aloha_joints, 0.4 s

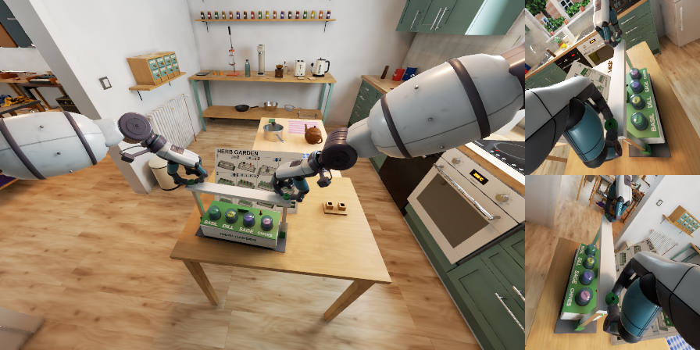R joints 142 30 -145 119 99 -11 11, 586 -23 258, -1 0 -100, 43 90 0, 8, tips 23 37 133, 27 75 135, 9 56 79. L joints 106 73 -98 106 116 -56 -50, 612 333 258, 0 0 -100, -30 95 0, 9, tips 24 -36 133, 26 -76 135, 9 -56 78. Torso joints 529. Base. Camera 161 10 714, 75 9 -65, 12 -99 0
[1.844, 1.273, -1.707, 1.846, 2.020, -0.971, -0.867, 0.07, 0.024, -0.036, 0.133, 0.026, -0.076, 0.135, 0.009, -0.056, 0.078, 2.475, 0.518, -2.524, 2.078, 1.721, -0.186, 0.187, 0.07, 0.023, 0.037, 0.133, 0.027, 0.075, 0.135, 0.009, 0.056, 0.079, 0.529, 0.000, 0.000, 0.000]

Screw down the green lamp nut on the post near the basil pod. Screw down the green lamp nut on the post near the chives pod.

[1.828, 1.237, -1.687, 1.797, 2.085, -1.061, -1.031, 0.00, 0.024, -0.044, 0.130, 0.027, -0.069, 0.132, 0.009, -0.056, 0.078, 2.434, 0.574, -2.454, 2.125, 1.206, -0.308, 0.785, 0.00, 0.026, 0.046, 0.130, 0.028, 0.068, 0.132, 0.009, 0.055, 0.080, 0.530, 0.000, 0.000, 0.000]
